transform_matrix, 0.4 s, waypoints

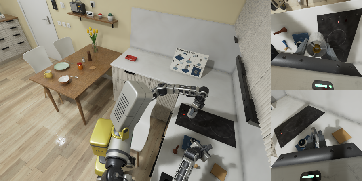R 614 70 177, 71 52 -47, 59 -80 0, 13. L 546 324 240, 0 0 -100, 61 79 0, 57. Base. Camera 143 -414 1058, -6 74 -68, 99 13 6
right matrix: 0.379 0.594 0.710 0.614 0.279 -0.805 0.524 0.070 0.882 -0.001 -0.470 0.177; gripper: 0.013
left matrix: -0.789 0.614 -0.002 0.546 0.614 0.789 -0.001 0.324 0.001 -0.002 -1.000 0.240; gripper: 0.057
base: 0.000 0.000 0.000

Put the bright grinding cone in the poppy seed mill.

right matrix: 0.377 0.594 0.711 0.598 0.278 -0.805 0.525 0.128 0.883 0.000 -0.469 0.173; gripper: 0.000
left matrix: -0.789 0.614 -0.002 0.546 0.614 0.789 -0.001 0.324 0.001 -0.002 -1.000 0.241; gripper: 0.047
